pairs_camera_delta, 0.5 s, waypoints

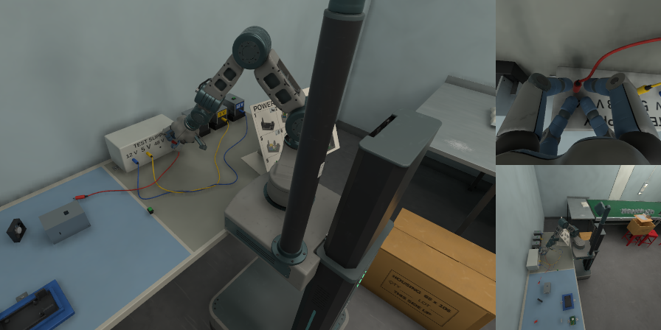R -303 -105 1167, -58 30 76, -82 -22 -53, 24, tips 0 -26 158, 25 0 158, 0 17 155, -14 0 153. Base. Camera 735, 5 -78 -63

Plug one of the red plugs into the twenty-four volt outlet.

position x=+13 y=-30 z=-36 rotation rx=-3.0 ry=+1.5 rz=-1.9 grip=+10 thumb thumb_x=+0 thumb_y=+2 thumb_z=+0 index index_x=-1 index_y=+0 index_z=+0 middle middle_x=+0 middle_y=+11 middle_z=+4 ring ring_x=-21 ring_y=+0 ring_z=+7 | base forward=+0 left=+0 turn_left=+0.0
